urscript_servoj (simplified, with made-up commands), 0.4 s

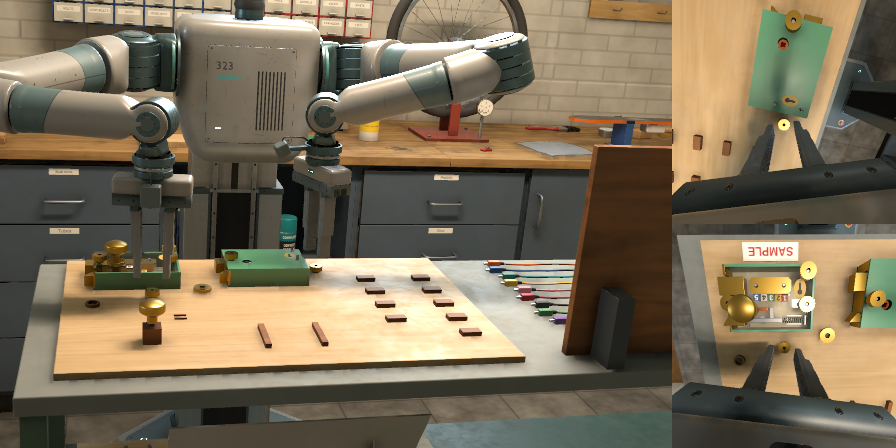R joints 84 46 -88 118 -95 90 -100, 530 -218 943, 0 0 -100, 15 99 0, 37. L joints 103 28 -111 134 -93 71 36, 414 95 943, 0 0 -100, -93 -36 0, 36. Torso joints 724. Base. Camera 2021 -291 1481, -93 24 -28, 23 97 7
right: servoj([1.4632, 0.8094, -1.5334, 2.0597, -1.6610, 1.5649, -1.7411])
right: rq_move(181)
left: servoj([1.7905, 0.4835, -1.9460, 2.3368, -1.6223, 1.2440, 0.6260])
left: rq_move(183)
set_torso([0.724])
set_base([0.000, 0.000, 0.0000])

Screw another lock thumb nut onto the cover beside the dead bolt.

left: servoj([1.7238, 0.4827, -1.9821, 2.3275, -1.7163, 1.2284, 0.6438])
set_base([0.000, 0.000, -0.0002])
